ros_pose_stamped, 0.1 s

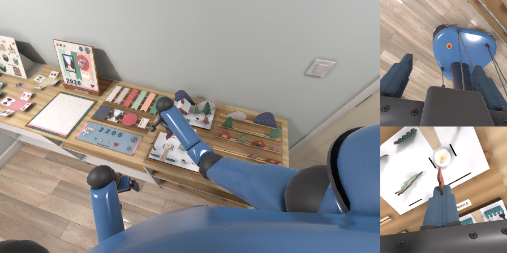R 551 -7 155, -1 1 -100, 76 64 0, 2. L 299 232 156, 0 -1 -100, 0 -100 1, 94. Base. Camera 99 -15 898, 53 -12 -84, -22 -98 0
right_pose: {position: {x: 0.5509, y: -0.0071, z: 0.1552}, orientation: {x: -0.421, y: -0.907, z: -0.001, w: 0.005}}
right_gripper: {position: 0.0017}
left_pose: {position: {x: 0.2990, y: 0.2317, z: 0.1557}, orientation: {x: 1.000, y: 0.000, z: 0.000, w: 0.003}}
left_gripper: {position: 0.0940}
base: {forward: 0.0000, left: 0.0000, turn_left: 0.000}

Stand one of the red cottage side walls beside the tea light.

right_pose: {position: {x: 0.5517, y: 0.0218, z: 0.1311}, orientation: {x: -0.349, y: -0.937, z: -0.002, w: 0.004}}
right_gripper: {position: 0.0001}
left_pose: {position: {x: 0.2989, y: 0.2317, z: 0.1557}, orientation: {x: 1.000, y: 0.000, z: 0.000, w: 0.003}}
